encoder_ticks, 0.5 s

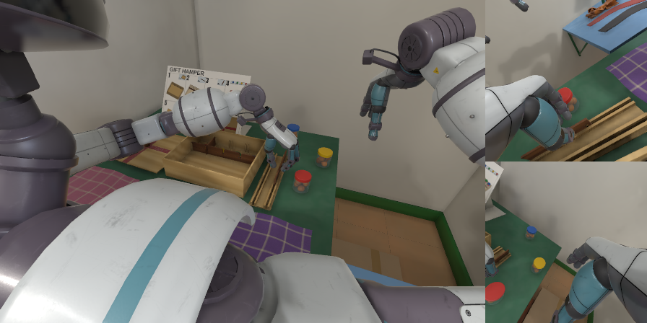R joints 101 75 -43 113 -106 85 -147, 689 -440 1081, -1 0 -100, 100 0 -1, 119, tips 21 -14 152, 30 130 154, 6 130 155. L joints 101 13 -65 90 83 -74 -25, 689 -208 875, -1 0 -100, 6 100 0, 17, tips 21 -40 153, 29 -77 154, 6 -77 154. Torso joints 338. Base. Camera 28 -269 1376, 77 23 -60, 29 -96 1
3200,2903,1556,3330,844,3015,370,119,21,-14,152,30,130,154,6,130,155,3196,2198,1304,3072,2991,1205,1765,17,21,-40,153,29,-77,154,6,-77,154,338,0,0,2048

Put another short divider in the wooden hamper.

3200,2903,1556,3330,844,3015,370,119,21,-14,152,30,130,154,6,130,155,3182,2200,1298,3070,2982,1215,1756,17,22,-39,153,29,-76,154,6,-76,154,338,0,0,2048
